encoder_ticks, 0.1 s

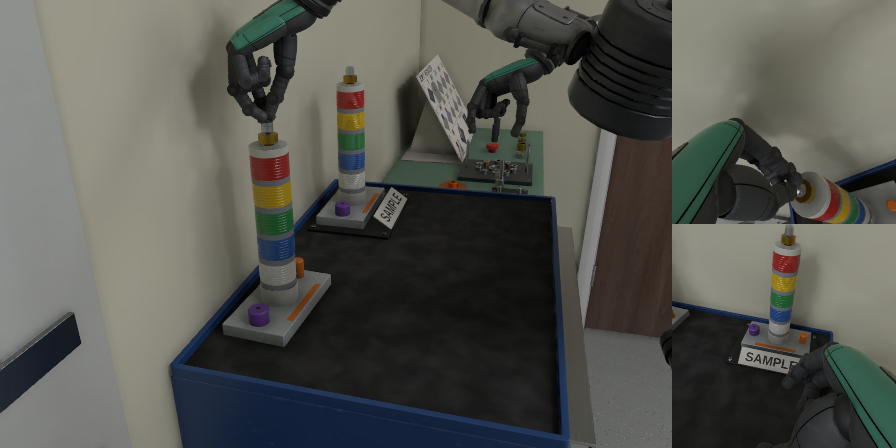R joints 56 96 -51 131 -96 45 -121, 424 -252 171, 7 49 -87, 99 -14 0, 39, tips 15 9 125, 15 84 126, 6 44 74, -10 40 66, -21 39 59. L joints 103 18 -76 49 63 -80 38, 686 148 288, 2 0 -100, -99 -15 -2, 0, tips 15 -45 124, 24 -52 126, 6 -52 125, -10 -41 60, -21 -40 54. Torso joints 348. Base. Camera 399 823 461, 26 -87 -41, -96 -28 -3
2680,3142,1470,3536,954,2559,670,39,15,9,125,15,84,126,6,44,74,-10,40,66,-21,39,59,3217,2254,1181,2606,2762,1138,2482,0,15,-45,124,24,-52,126,6,-52,125,-10,-41,60,-21,-40,54,348,0,0,2048

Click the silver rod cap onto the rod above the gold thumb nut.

2681,3144,1470,3538,955,2559,670,39,15,9,125,15,84,126,7,44,74,-10,40,66,-21,39,59,3225,2244,1185,2590,2763,1131,2471,0,16,-50,122,22,-46,124,6,-50,124,-10,-41,61,-21,-39,56,348,0,0,2048
